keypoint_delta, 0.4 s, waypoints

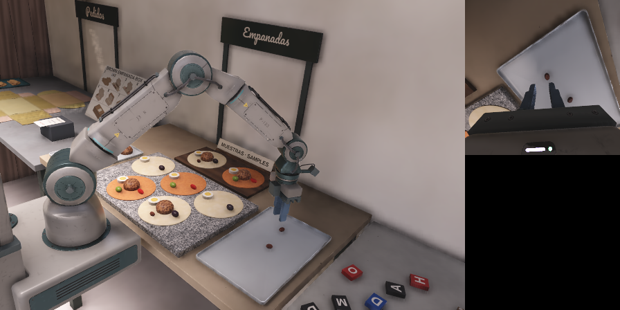R 200 609 917, -1 100 0, 38 0 -92, 26. Base. Camera 1489, 4 42 91, 100 -9 0

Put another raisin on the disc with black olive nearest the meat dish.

R511504492499500499505500501 B500500500
